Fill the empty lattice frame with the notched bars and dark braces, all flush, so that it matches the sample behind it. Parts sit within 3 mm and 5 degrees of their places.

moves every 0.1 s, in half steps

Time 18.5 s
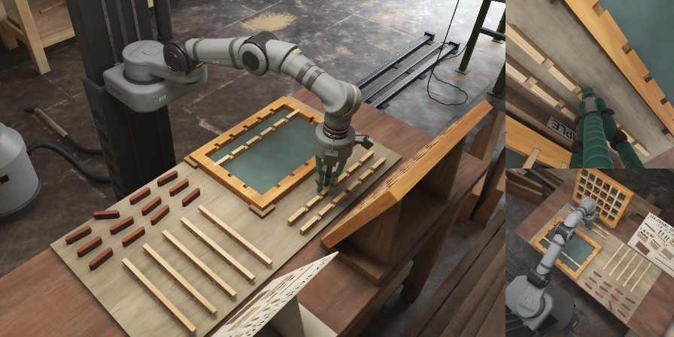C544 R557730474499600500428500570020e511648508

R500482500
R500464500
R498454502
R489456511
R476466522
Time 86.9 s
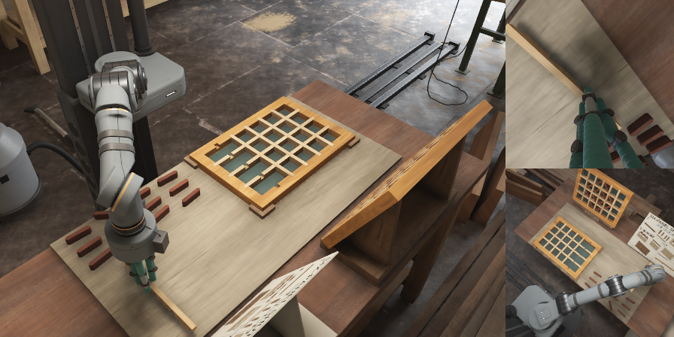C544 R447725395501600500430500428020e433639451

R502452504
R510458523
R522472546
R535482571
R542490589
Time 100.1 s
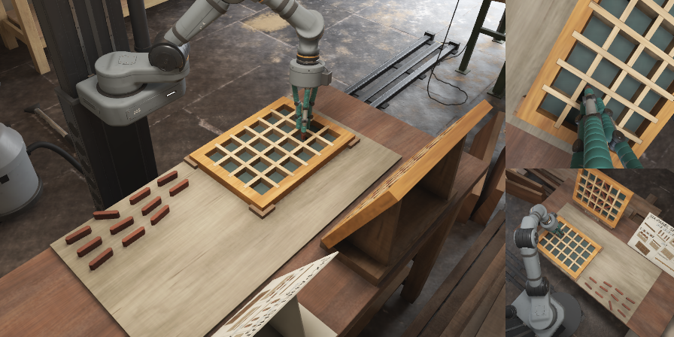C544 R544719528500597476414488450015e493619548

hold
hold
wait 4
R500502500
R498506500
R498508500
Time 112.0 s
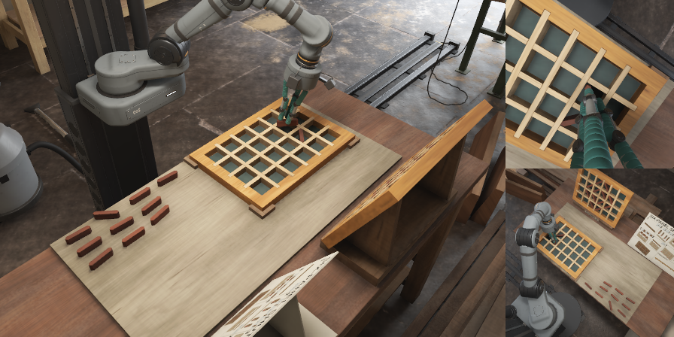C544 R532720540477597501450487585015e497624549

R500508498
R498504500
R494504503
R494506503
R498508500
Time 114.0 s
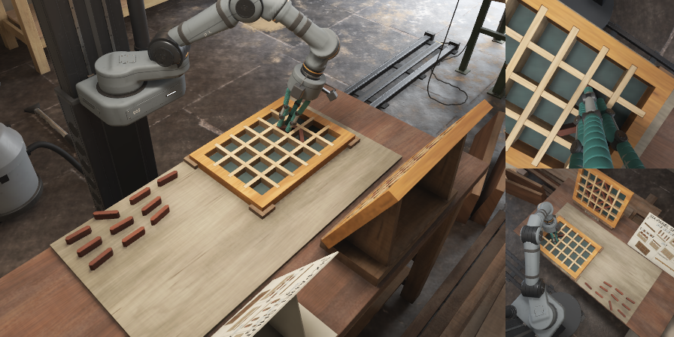C544 R532726539469595502451482586021e503631547

hold
hold
R500490500
R496480498
R481474488500496500500
R462474475500492500500
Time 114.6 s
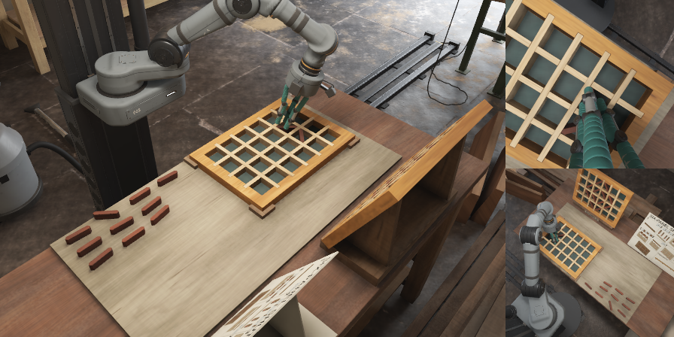C544 R529722538469595501449483584021e501628547

R438480461500488500500
R417488449500484500500
R409494444498480502500
R406498440498478502500
R406500440498478502500
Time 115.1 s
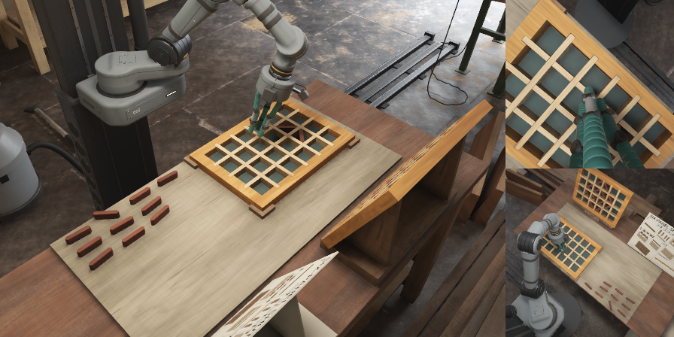C544 R507720523470595496436483575021e486616543

R404500438498476500500
R402498439498474500500e443472491
R404498440498474502500
R406498442498474502500
R406500438498474502500
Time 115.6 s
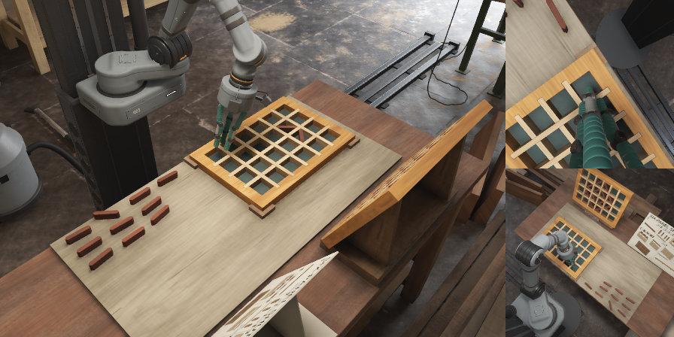C544 R484720509472595489421484560021e471607540

R404500437498476502500
R404498438498476502500
R404498438498478502500e451490488
R408500440498480500500e457496492
R417502445496482500500e465502491
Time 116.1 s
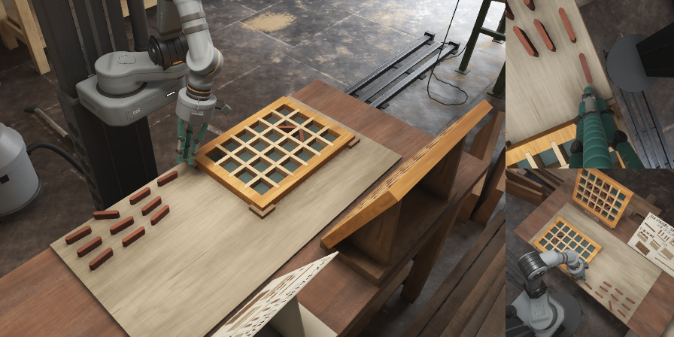C544 R456720491476596482410485540021e457604536

R425504451496486502500e473506488
R442510463498490504500e483510486
R461512473498494502500e488510483
R481512486e495506488
R491508493e499506494
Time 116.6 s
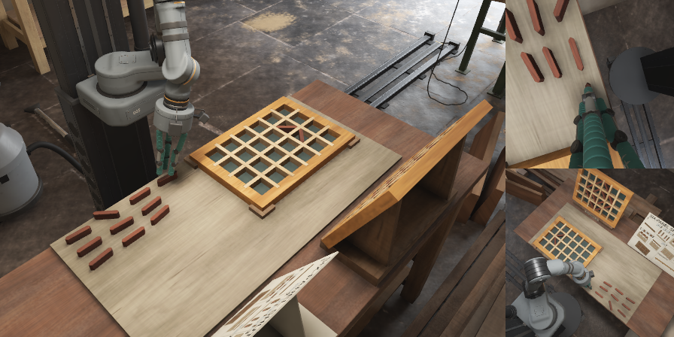C544 R445723484477595480407485535021e452605532

R498504498
hold
hold
R500500498
hold
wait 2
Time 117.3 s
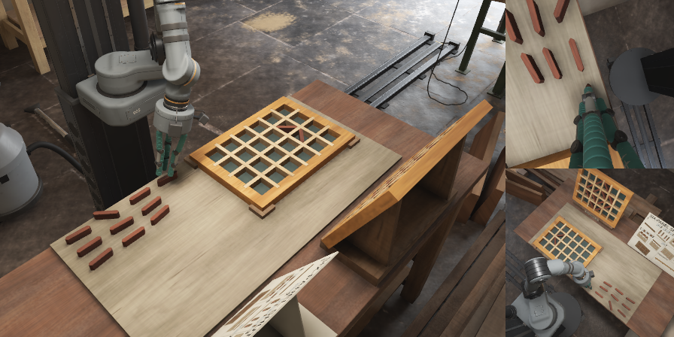C544 R444724483477595479407485535021e452606531

R500504500
R500508500
R498510500500498502500
R498510500
R500514500
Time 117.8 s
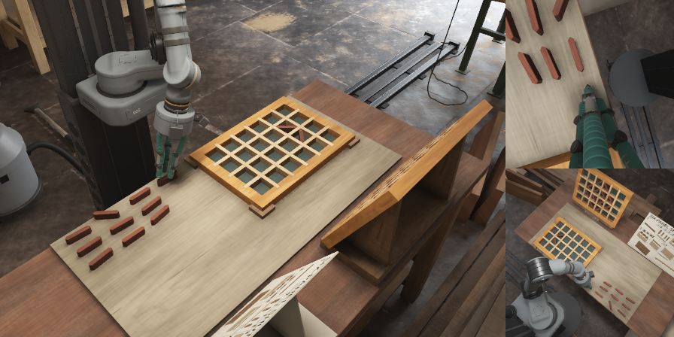C544 R444726483476595479407484534021e452607530

R500516500
R500510500
R500504502
hold
R500500500500500500488
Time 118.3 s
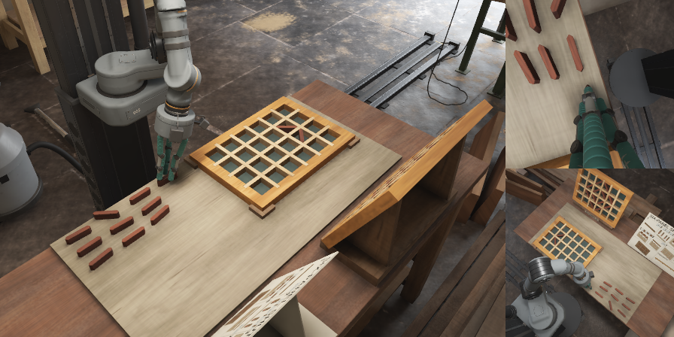C544 R444728483476595479407484534021e453608529

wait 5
R500500500500500500504
hold
hold
hold
hold
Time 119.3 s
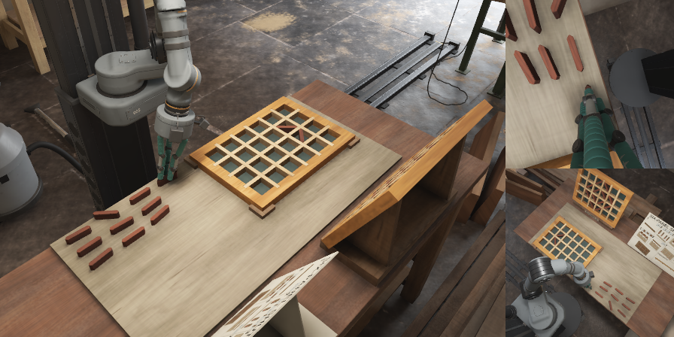C544 R444728483476595479407484534015e453608528

R500490500
R500478500
R500462500
R504452500
R522456504500496500500
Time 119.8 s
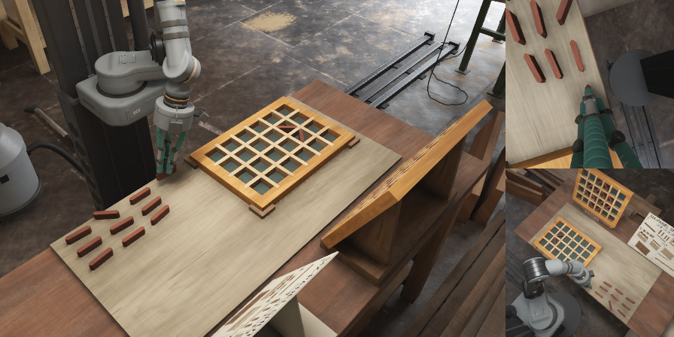C544 R444720483476595479407484534015e451604534

R545470508502490500500
R574482515502484500500
R594492520502480500500
R604498523502476500500
R606502522502474498500
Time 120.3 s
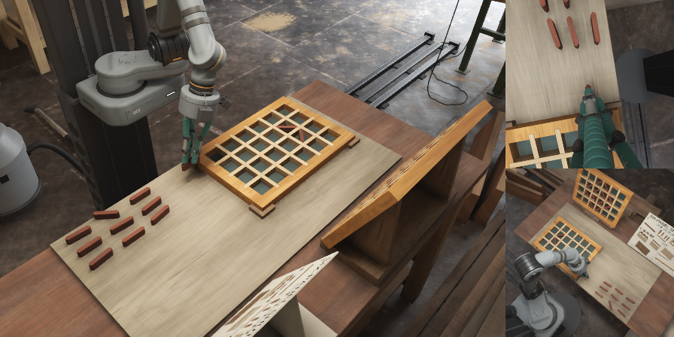C544 R465715488479595477403483519015e457604540

R608502522504472496500
R609500524504470496500
R611500524504468496500
R610502522504466498500
R610502522504466498500
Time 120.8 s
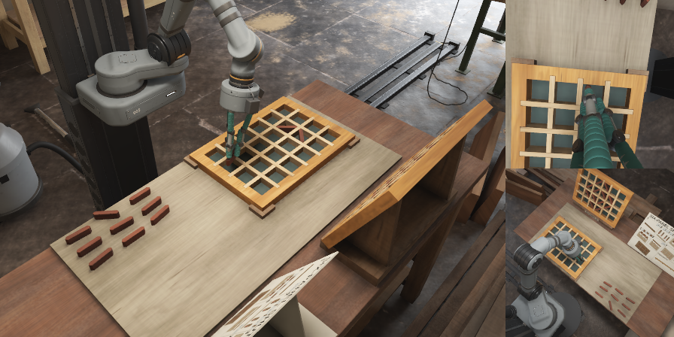C544 R494716494487596475402484491015e469608541

R608502522502468496500
R610500522502468496500
R610500522504470496500
R610502520504472496500
R608502520502474496500
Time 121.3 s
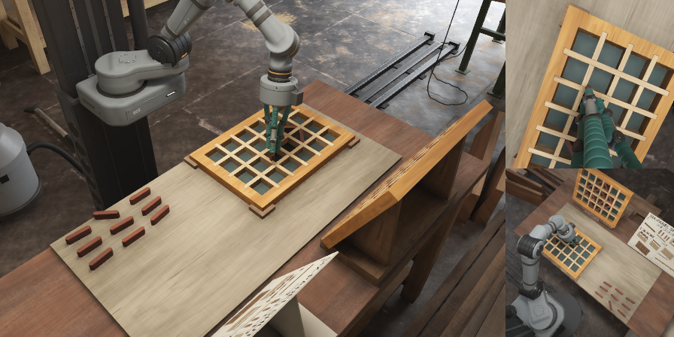C544 R523716501495597475408486464015e482614541

R598504519502478496500
R584508514502482498500
R563512510502488498500
R543514506500492498500
R522512502500496496500
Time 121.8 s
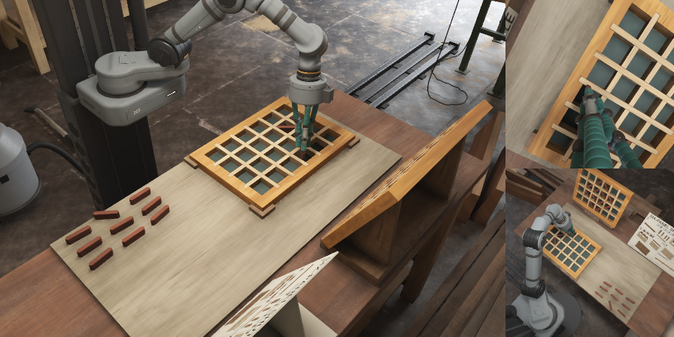C544 R542718505499597476414487451015e493622541

R508508499
R502504498
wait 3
R500500500
hold
hold
R500502500
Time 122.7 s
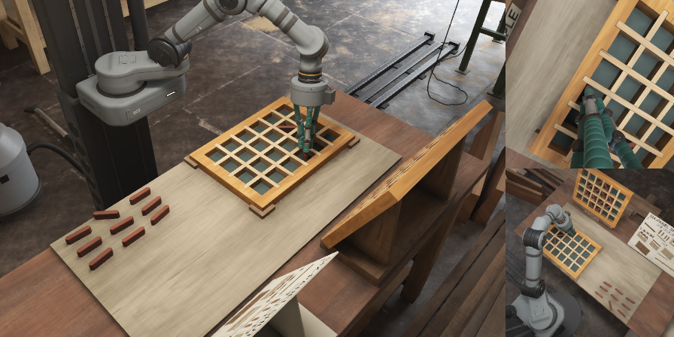C544 R544719506501597476414488450015e494623540

R500508502
R500510502
R500508498
R499508494
R500508496
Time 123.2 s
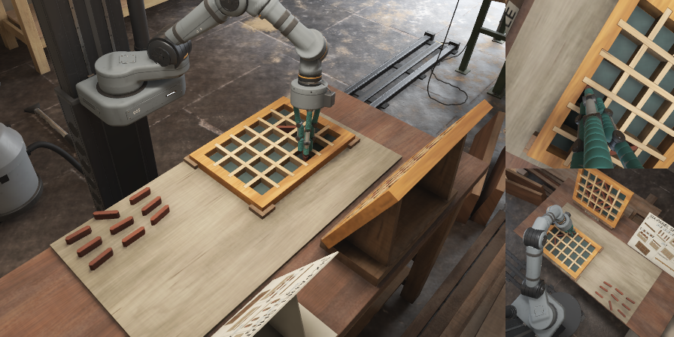C544 R544722505501597476414488450015e495624540

R500508500
R500508502496500500500
R500510504492500501500
R500510504490500499500
R500510504492500499500
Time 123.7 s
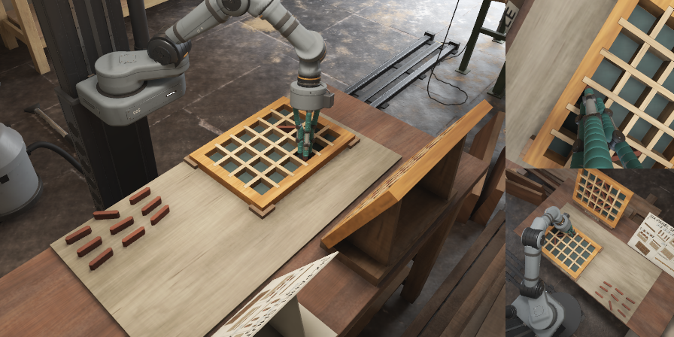C544 R545724506501595470414486451015e495624542

R500510502494500501500
R500510500
R500510502498500500500
R500508502
hold
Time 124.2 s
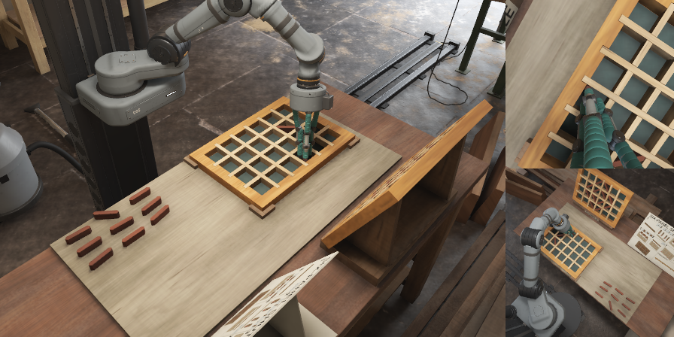C544 R544726506500595468414484451015e496626544

hold
R500502500500500500514
R500502500500500500506
hold
hold
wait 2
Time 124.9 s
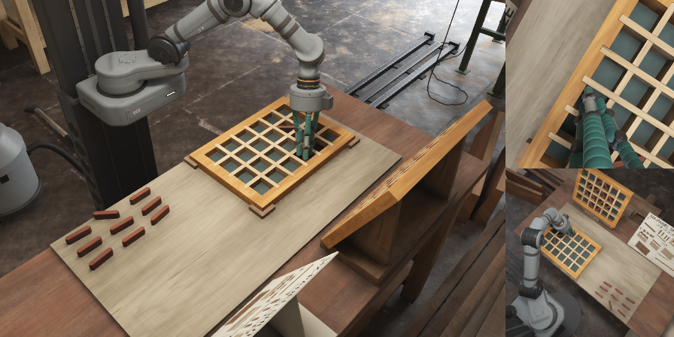C544 R544727506501595468414484451021e496626544

R500488500
R496478498
R481474488500502500500
R462476477500506500500
R436480464500510500500
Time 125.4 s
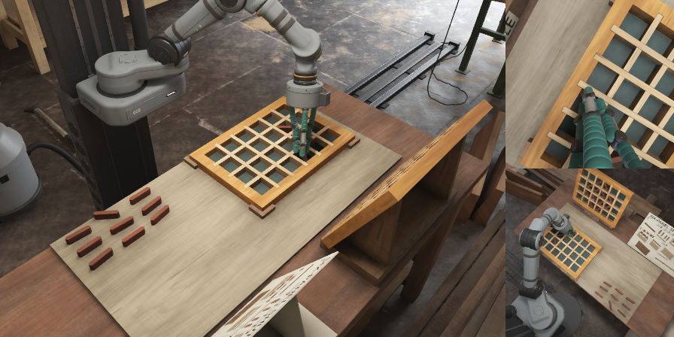C544 R540722504500595468413484453021e492622543

R417488453500512502500
R407496446500516502500e454476480
R403500445500518500500e454480480
R403500449500518500500
R401498447500520502500
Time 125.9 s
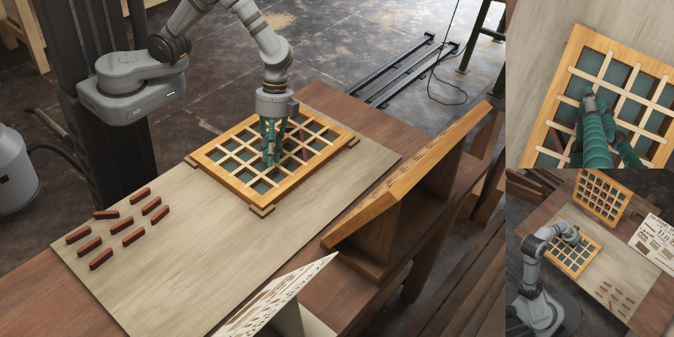C544 R516720490496595468407485466021e480614538

R403500445500522502500
R403500445500522502500
R403500445500522502500
R403500445500520502500
R403500445500520502500
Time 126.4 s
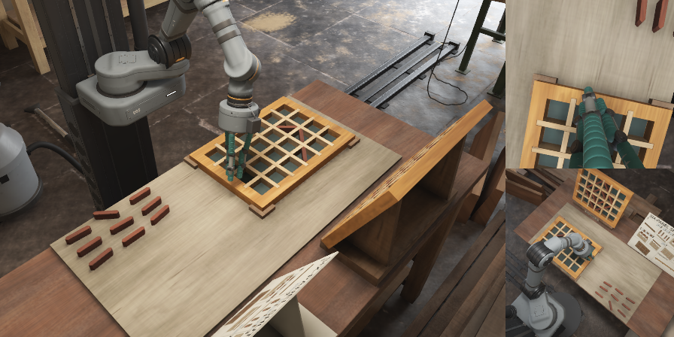C544 R490720475490595470402484484021e469611529

R403500445500522500500
R401500447500522500500
R403500445500520502500
R405498444500518502500
R405500444500516502500
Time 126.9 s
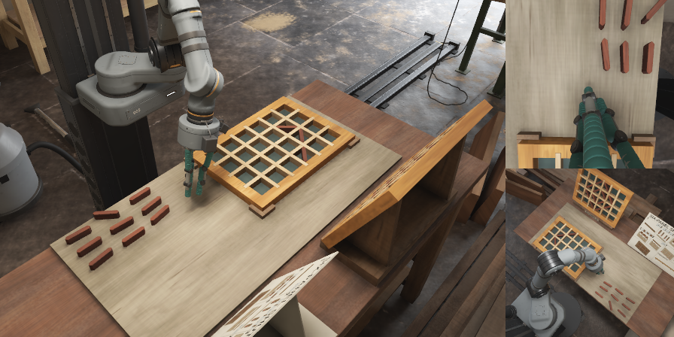C544 R464720460484595473401485503021e458609518

R411504452500514500500
R424506459498512500500
R443510469498508502500
R462512477
R481512488
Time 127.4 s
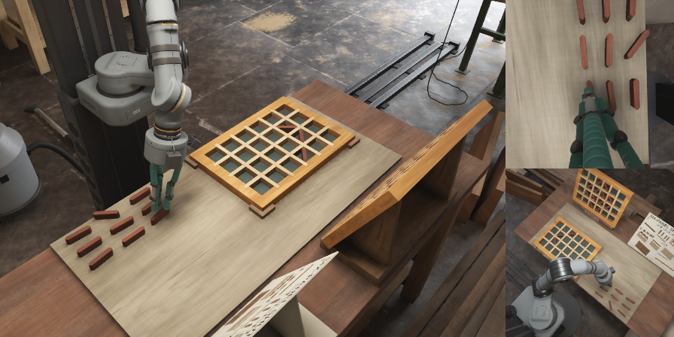C544 R445722450482595475402484511021e451610508

R493508495
R500504500
hold
hold
hold
hold
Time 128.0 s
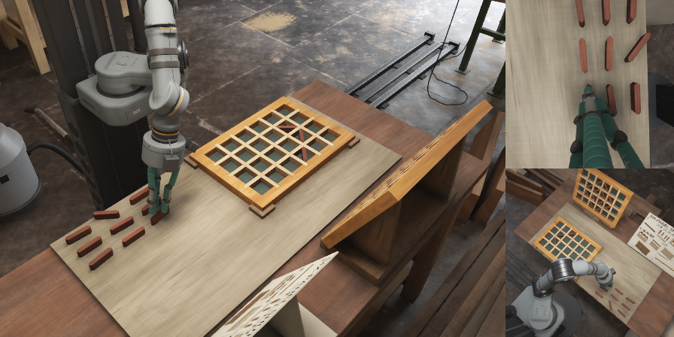C544 R445724449481595474402484511021e451611507

R498504500500502500500
R498508500
R498512500500502498500
R500512500
R500514500
